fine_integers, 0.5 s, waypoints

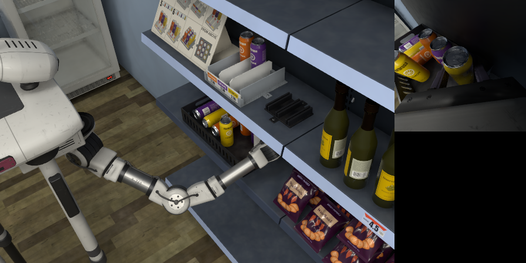R 888 -194 108, 54 69 -48, 79 -62 0, 52. Base. Camera 90 -1113 1259, 35 65 -68, 83 -55 -11
88785,-19441,10813,-21347,-10383,-12663,5223,0,0,0

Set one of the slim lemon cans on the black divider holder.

72304,-21011,20534,-22986,-5140,-17983,4235,-5,-1,1
